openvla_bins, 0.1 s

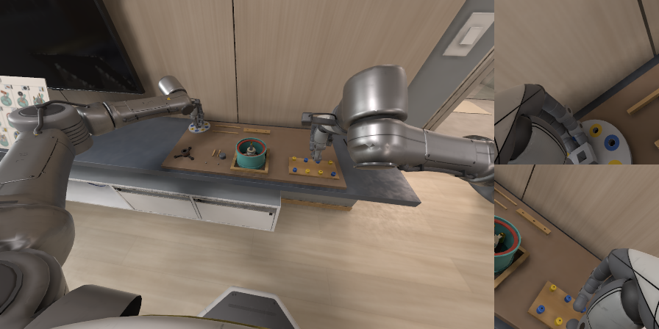R 190 -34 473, 0 70 72, 15 -71 69, 3, tips 17 37 122, 18 65 124, 7 47 80, -11 43 71. L -242 -207 825, 0 70 71, -15 71 -69, 23, tips 15 -29 134, 26 -68 136, 7 -68 136, -10 -44 72. Base. Head 9 45. Camera 482, 0 -70 -71

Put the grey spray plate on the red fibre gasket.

128 128 128 128 128 128 7 128 128 128 128 128 128 128 128 128 128 128 128 129 126 125 128 128 128 14 128 125 127 128 130 128 128 129 128 128 128 128 128 128 128 128 128
